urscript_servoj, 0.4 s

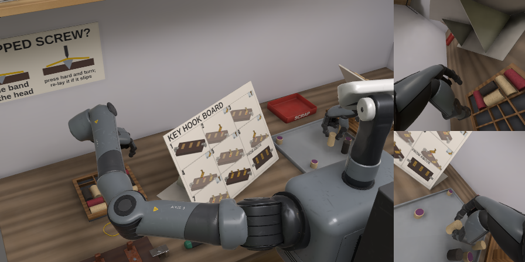R joints 18 122 -35 132 94 -23 16, 482 -354 854, 0 0 -100, 93 37 0, 8, tips 16 28 123, 25 63 124, 6 44 71, -13 40 63. L joints 51 65 -34 71 106 -74 -75, 670 359 861, 26 2 -96, -19 98 -3, 39, tips 17 -9 124, 27 -83 125, 6 -44 70, -13 -41 63. Torso joints 518. Base. Camera -441 627 1793, 72 -35 -60, -43 -90 1
servoj([0.3185, 2.1240, -0.6140, 2.3125, 1.6482, -0.4033, 0.2718]) # right
rq_move(233) # right
set_thumb([0.016, 0.028, 0.123]) # right
set_index([0.025, 0.063, 0.124]) # right
set_middle([0.006, 0.044, 0.071]) # right
set_ring([-0.013, 0.040, 0.063]) # right
servoj([0.8965, 1.1266, -0.5858, 1.2434, 1.8534, -1.2968, -1.3026]) # left
rq_move(152) # left
set_thumb([0.017, -0.009, 0.124]) # left
set_index([0.027, -0.083, 0.125]) # left
set_middle([0.006, -0.044, 0.070]) # left
set_ring([-0.013, -0.041, 0.063]) # left
set_torso([0.518])
set_base([0.000, 0.000, 0.0000])

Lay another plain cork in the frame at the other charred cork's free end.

servoj([0.4774, 2.0816, -0.4446, 2.2588, 1.9094, -0.7045, 0.2495]) # right
rq_move(255) # right
set_thumb([0.018, 0.039, 0.120]) # right
set_index([0.024, 0.052, 0.122]) # right
set_middle([0.006, 0.044, 0.067]) # right
set_ring([-0.013, 0.041, 0.058]) # right
servoj([0.9904, 1.1741, -0.5747, 1.2622, 1.9227, -1.3720, -1.1887]) # left
rq_move(153) # left
set_middle([0.006, -0.044, 0.074]) # left
set_ring([-0.013, -0.041, 0.066]) # left
set_torso([0.517])
